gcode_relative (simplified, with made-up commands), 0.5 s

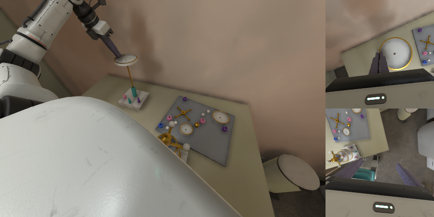R 325 -181 474, 0 0 -100, 0 -100 0, 128. L 390 664 308, 42 8 -91, 17 -99 0, 3. Base. Head 45 49. Camera 126 55 561, 47 46 -75, 70 -71 0

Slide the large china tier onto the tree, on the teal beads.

T2 G91 G1 X0.2 Y-0.5 Z-16.3 A0.0 B0.0 C0.0 S0.3
